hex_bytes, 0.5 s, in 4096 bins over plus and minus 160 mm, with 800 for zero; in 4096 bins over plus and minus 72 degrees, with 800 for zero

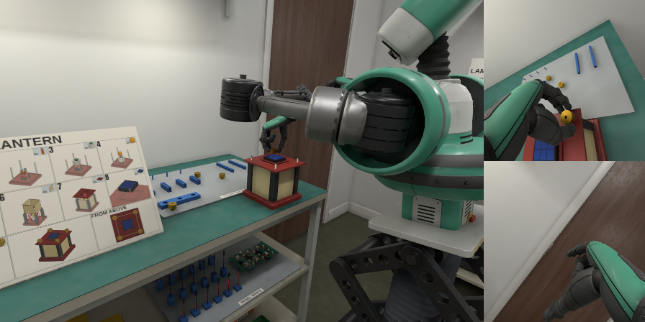R 400 87 1274, -40 76 51, -47 -65 60, 72, tips 16 -12 123, 15 106 123, 6 44 74, -10 40 66, -21 39 59. L 127 257 973, 1 100 1, 87 -1 -50, 23, tips 15 -27 125, 24 -65 126, 7 -65 126, -10 -40 66, -21 -39 59. Base. Camera 416, 1 30 95, 100 -4 0

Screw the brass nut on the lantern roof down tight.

80080080080080080040C8008008008008008008008008008008008008008008008068068047F07FF9E6F5B8087687CF7F68477EC7F384E7D78018027E47FD7FF7D9800800800
